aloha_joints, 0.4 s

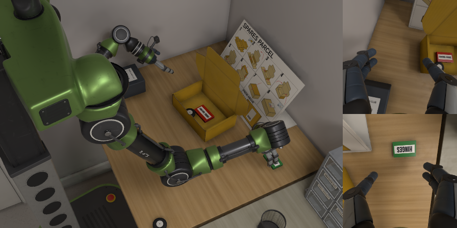R joints 17 23 80 42 -98 83, 631 -312 846, 19 -2 -98, -11 -99 0, 98, tips 0 -58 146, 12 57 147, -12 58 147. L joints 15 -7 121 49 -86 68, 538 228 916, 67 -1 -75, -1 -100 0, 100, tips 0 60 145, 12 -58 147, -12 -58 147. Torso joints 615. Base. Camera -122 -829 2121, 35 52 -78, 83 -55 0
[0.257, -0.130, 2.112, 0.863, -1.504, 1.187, 0.79, 0.000, 0.060, 0.145, 0.012, -0.058, 0.147, -0.012, -0.058, 0.147, 0.305, 0.396, 1.402, 0.729, -1.718, 1.442, 0.78, 0.000, -0.058, 0.146, 0.012, 0.057, 0.147, -0.012, 0.058, 0.147, 0.615, 0.000, 0.000, 0.000]

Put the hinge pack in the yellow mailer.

[0.261, -0.135, 2.117, 0.862, -1.499, 1.184, 0.80, 0.000, 0.060, 0.145, 0.012, -0.058, 0.147, -0.012, -0.058, 0.147, 0.300, 0.656, 0.879, 0.682, -1.585, 1.375, 0.78, 0.000, -0.058, 0.146, 0.012, 0.057, 0.146, -0.012, 0.058, 0.146, 0.615, 0.000, 0.000, 0.000]
